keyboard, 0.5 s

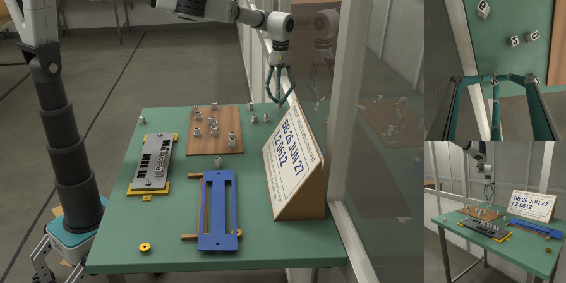R 224 633 1378, 0 100 0, -79 0 61, 11, tips 0 -14 199, 7 4 197, -12 9 199. Base. Camera 680, -3 50 86, 100 5 0

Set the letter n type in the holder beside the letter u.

> a95 r24 s80 k1 e27 x11 thumb 0 5 -1 index -6 -3 -2 middle 5 -5 -2
